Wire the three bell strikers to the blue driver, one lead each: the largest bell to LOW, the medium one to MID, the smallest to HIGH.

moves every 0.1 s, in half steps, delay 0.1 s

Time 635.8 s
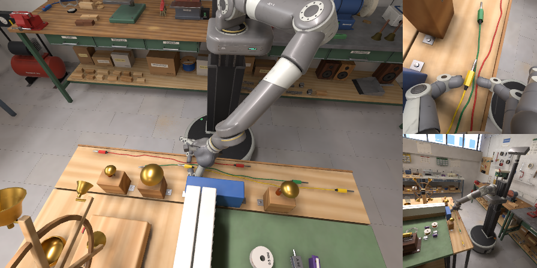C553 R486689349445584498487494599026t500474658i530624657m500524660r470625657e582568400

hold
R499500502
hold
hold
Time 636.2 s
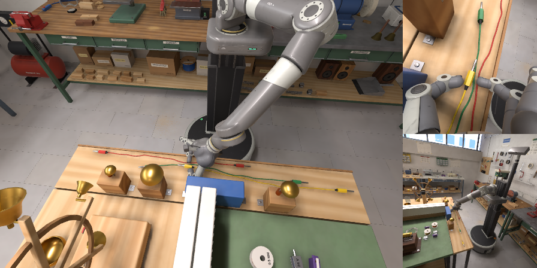C553 R486688349445584498487494599026t500474658i530624657m500524660r470625657e582568400

R500500500
Rt500505500m500495500
R500496500
R500494500m500495500
Rt500503500m500495500
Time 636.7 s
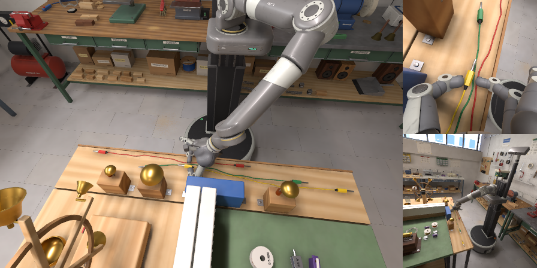C553 R486688350445584499487493599020t500477658i530624657m500521660r470625657e582567400

Rt500503500m500495500
Rt500503500m500495500
Rt500504500m500495500
Rt500504500m500495500
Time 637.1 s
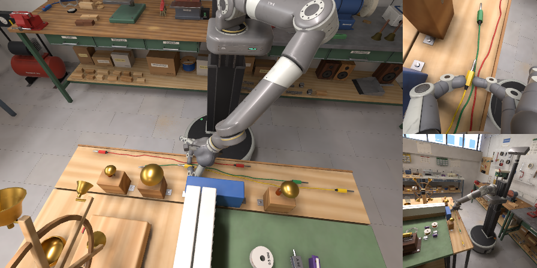C553 R486688349445584499487493599011t500480658i530624657m500515660r470625657e583567400

Rt500501499m500500501
Rt500503497i500498502m500494496r500498502
Rt500506495i500493506m500488492r500494505
Rt500509494i500493506m500483489r500491508
